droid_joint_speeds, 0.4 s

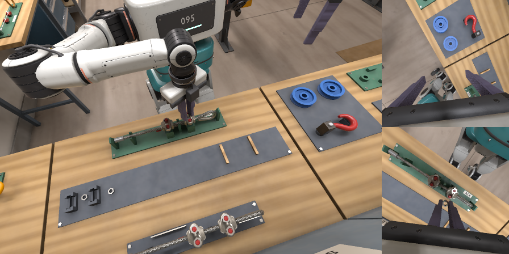R joints 110 35 -94 116 -72 90 -117, 371 -114 144, 0 -1 -100, -30 95 -1, 18. L joints 144 66 -105 110 -56 115 -70, 326 327 300, 0 0 -100, 88 -47 0, 128. Torso joints 341. Base. Camera 683 -216 646, -46 16 -87, 42 91 -5

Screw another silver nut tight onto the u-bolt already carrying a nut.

[-0.06, -0.09, -0.02, 0.03, -0.07, -0.07, -0.06, 1.00, 0.00, 0.01, 0.00, 0.00, 0.00, 0.00, 0.00, 0.00, 0.001, 0.000, 0.000, 0.000]
